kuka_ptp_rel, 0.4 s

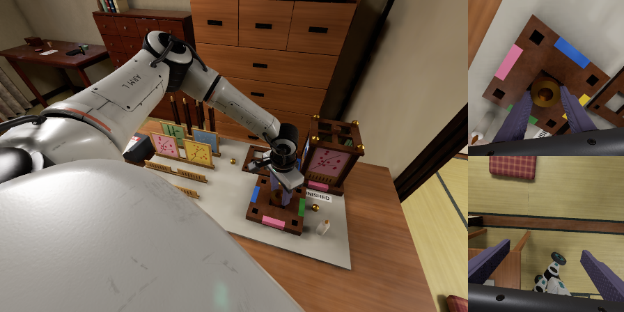R joints 154 58 -137 56 -72 115 -126, 401 -570 501, 0 0 -100, -91 -41 0, 128. L joints 96 40 -127 97 -96 50 -138, 495 222 72, 14 -4 -99, 30 95 0, 51. Torso joints 391. Base. Head 46 45. Camera 126 59 623, 49 52 -70, 73 -69 0

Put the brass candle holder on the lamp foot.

R: PTP_REL {A1 -0.08, A2 -0.06, A3 0.00, A4 -0.11, A5 0.03, A6 -0.02, A7 -0.06}
L: PTP_REL {A1 -3.44, A2 0.77, A3 3.32, A4 -0.78, A5 -2.37, A6 1.38, A7 -0.11}
L: GRIP(40.6)
